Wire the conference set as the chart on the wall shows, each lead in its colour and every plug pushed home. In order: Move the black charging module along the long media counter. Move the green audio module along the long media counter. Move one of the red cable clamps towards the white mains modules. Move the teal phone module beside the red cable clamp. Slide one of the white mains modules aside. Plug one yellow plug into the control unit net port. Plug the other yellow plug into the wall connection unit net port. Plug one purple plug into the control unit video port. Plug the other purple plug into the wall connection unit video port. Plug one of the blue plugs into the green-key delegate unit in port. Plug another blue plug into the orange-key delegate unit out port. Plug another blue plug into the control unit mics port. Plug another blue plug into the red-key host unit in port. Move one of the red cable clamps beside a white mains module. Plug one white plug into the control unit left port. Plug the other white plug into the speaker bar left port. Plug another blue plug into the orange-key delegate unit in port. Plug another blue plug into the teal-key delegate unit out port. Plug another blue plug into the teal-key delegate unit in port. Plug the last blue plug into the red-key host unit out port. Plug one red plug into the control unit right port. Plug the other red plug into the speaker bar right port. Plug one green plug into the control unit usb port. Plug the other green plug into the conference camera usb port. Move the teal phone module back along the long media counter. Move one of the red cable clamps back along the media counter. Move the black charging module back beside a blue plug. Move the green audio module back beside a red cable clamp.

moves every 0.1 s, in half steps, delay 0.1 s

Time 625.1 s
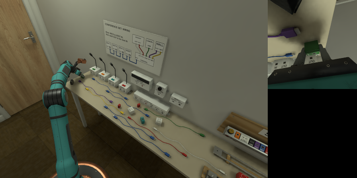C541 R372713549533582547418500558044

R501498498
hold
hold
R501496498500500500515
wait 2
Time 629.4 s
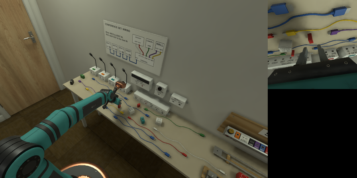C541 R482702443530582549415500553034

hold
hold
R503512503503504499500
R508528509503508499500
R511546512
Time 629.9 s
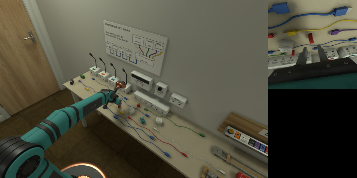C541 R483702443530582549415500553034

R510552509500508500500
R507548504
R502540501
R500526500
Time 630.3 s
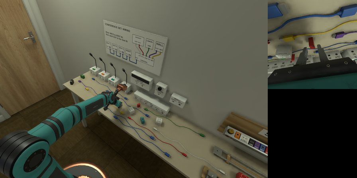C541 R484710444532582547417500556034

R501514498
R499506497
hold
hold
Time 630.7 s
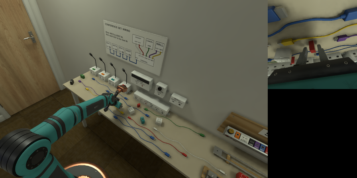C541 R484713444532582547417500556034

R501498498501500498466
hold
hold
hold
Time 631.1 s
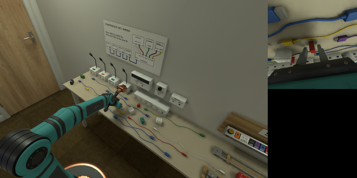C541 R484713444533582547417500556034

hold
hold
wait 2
R499494497
R497480497
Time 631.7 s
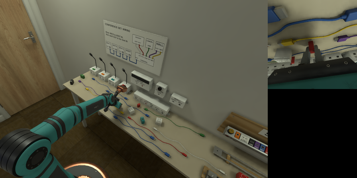C541 R484713444533582547417501556015

R498462493
R504438480
R515424465
R549432446
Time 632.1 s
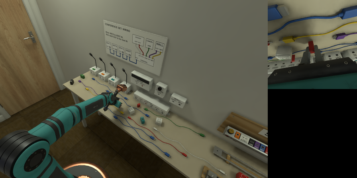C541 R484710444533582547417501556015

R585450433
R615468424
R628478422500500500500
R633482419
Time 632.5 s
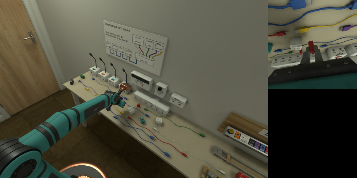C541 R494701435532582548417500556015

R633484419500498500500
R634488417
R636492418
R636494418
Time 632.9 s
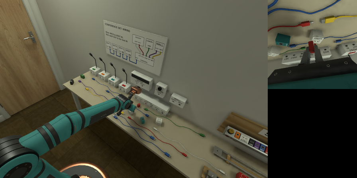C541 R514699424531582548417499555015

R635496420
R635498420499500497500
R633498419
R634500417
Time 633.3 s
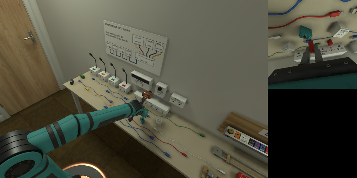C541 R535698412531582548416499555015

R636500418
R636500418
R635502420500498500500
R633504419
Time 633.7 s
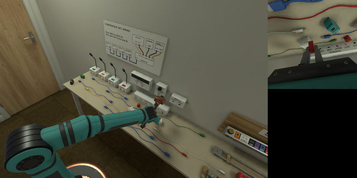C541 R555698400531582548416500555015

R633506421
R633508421
R633510421
R633514421499500497500
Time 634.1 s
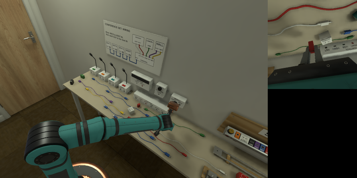C541 R576699388530582549416499554015

R628522428
R601542453
R571562481
R536562499
